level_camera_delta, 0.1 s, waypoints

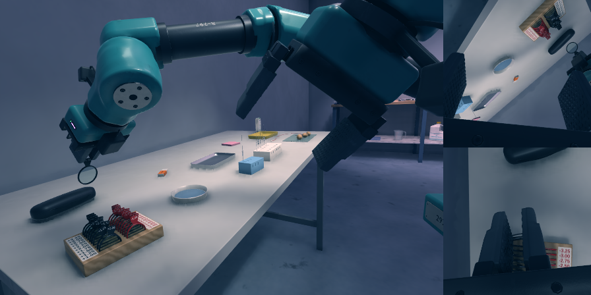R -260 73 433, -69 60 40, 51 1 86, 13. L 67 34 248, -58 75 31, -80 -59 -6, 93. Camera 253, -1 20 98, 100 7 0

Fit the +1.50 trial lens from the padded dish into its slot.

R530518457492513490496 L500500500
